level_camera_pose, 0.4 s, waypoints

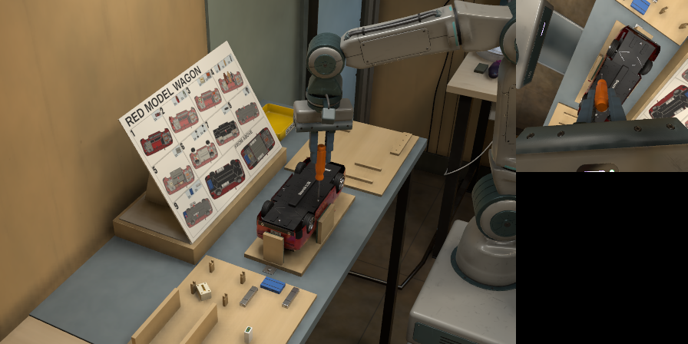R 116 770 1173, -1 100 0, -100 -1 -10, 17. Camera 983, -1 57 82, 100 2 0
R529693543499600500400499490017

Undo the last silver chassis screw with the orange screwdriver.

R528693543500600501443500418000
